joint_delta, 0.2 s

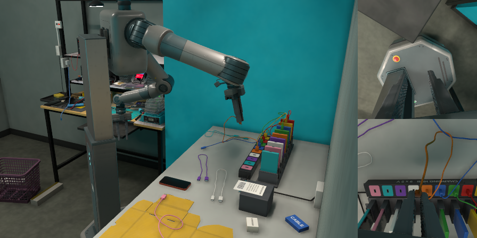R joints 64 56 -86 119 56 -91 -55, 521 -347 1028, 13 -23 -96, 87 50 0, 12. L joints 40 -11 143 112 152 81 124, 85 328 736, -4 -23 -97, 99 -16 0, 40. Torso joints 938. Base. Camera -392 -1644 1605, 38 86 -35, 91 -41 0

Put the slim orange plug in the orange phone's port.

R490530573409652561549488 B500500500
